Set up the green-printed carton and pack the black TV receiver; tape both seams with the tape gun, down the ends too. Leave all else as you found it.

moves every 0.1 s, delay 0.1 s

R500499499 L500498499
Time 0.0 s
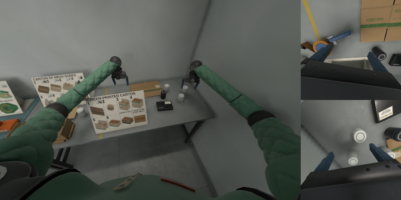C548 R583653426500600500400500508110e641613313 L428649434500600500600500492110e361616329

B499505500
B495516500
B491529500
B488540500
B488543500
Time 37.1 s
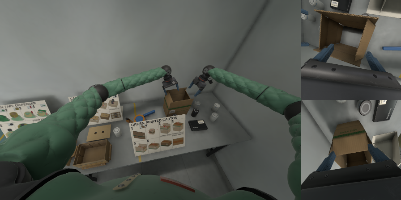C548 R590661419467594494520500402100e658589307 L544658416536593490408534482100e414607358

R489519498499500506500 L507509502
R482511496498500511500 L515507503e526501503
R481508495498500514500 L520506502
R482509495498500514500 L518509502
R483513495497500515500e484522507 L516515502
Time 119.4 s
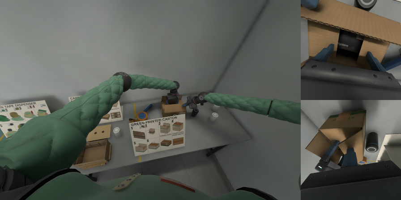C548 R572689403449582526510535407000e666583299 L551699417502599483401500486100e452589366

R498521507
R499513502
R499506499 L499500498
R499505499
R499504499
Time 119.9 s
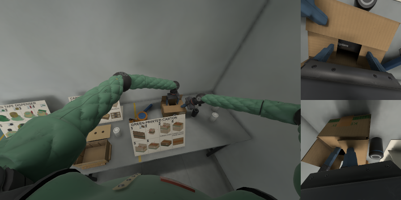C548 R571695405449582525510535407000e663586301 L551699417502599483401500486100e452589365

R499504499
hold
hold
hold
L499475498500500500460e503491502
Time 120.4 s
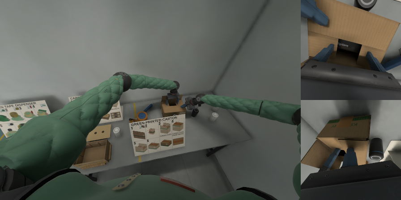C548 R571696405449582525510535407000e663587301 L551699417502599483401500486100e452589365

L499451498500500500460e496476507
L499443499500499499460e494472508
L499455498499498499460
L499470501499493499468
L500481503498487498500
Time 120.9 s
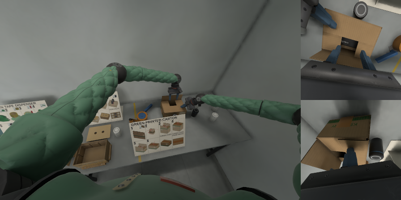C548 R571696405449582525510535407000e663587301 L551678417504598483402501481059e445576369

L502489505497478497500
L502491506496471495500e497507499
L503493508496462494500e493508499
L504493512495456493500e490510498
L505496512494451492500e489511498
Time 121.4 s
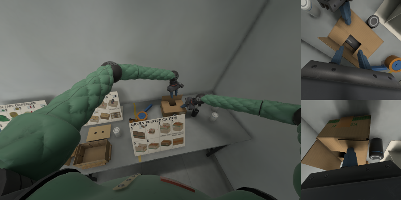C548 R571696405449582525510535407000e663587301 L553674421522596484427505432043e437577369

L504497514494450492500e491508499
L504499513495454493500e495508499
L503500512496458494500e497506499
L502501509496467495500e502505499
L501503508497475496500e504506498
